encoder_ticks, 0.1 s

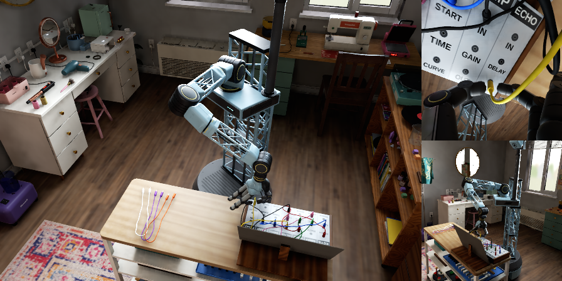R joints -20 80 61 108 89 -62 -26, 336 550 70, 6 -2 -100, 88 -47 6, 20, tips 0 -23 158, 30 123 159, 0 20 160, -30 123 159. Torso joints 614. Base. Camera 1189 1318 1410, -46 -62 -63, -80 60 0
1818,2956,2739,3275,3062,1340,1756,20,0,-23,158,30,123,159,0,20,160,-30,123,159,614,0,0,2048

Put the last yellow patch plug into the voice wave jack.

1817,2957,2738,3274,3061,1340,1756,15,0,-19,158,30,125,157,0,17,160,-30,125,156,614,0,0,2048
